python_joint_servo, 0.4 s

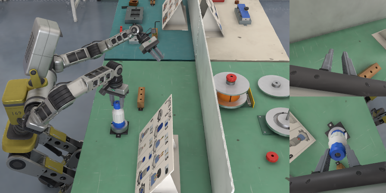R joints 146 25 -130 93 -41 82 168, 423 -131 163, 0 0 -100, -86 51 0, 38. L joints 84 32 -43 55 -94 73 -30, 680 212 180, 57 -59 -57, -72 -70 0, 23. Torso joints 242. Base. Camera 442 -1343 1214, 7 76 -64, 99 -11 -2
right.servo_j([2.544, 0.429, -2.266, 1.631, -0.717, 1.427, 2.924])
right.gripper.move(0.038)
left.servo_j([1.461, 0.558, -0.748, 0.961, -1.644, 1.278, -0.532])
left.gripper.move(0.023)
torso.move(0.242)
base.move(0.000, 0.000, 0.000)

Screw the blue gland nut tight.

right.gripper.move(0.054)
base.move(0.000, 0.000, 0.001)
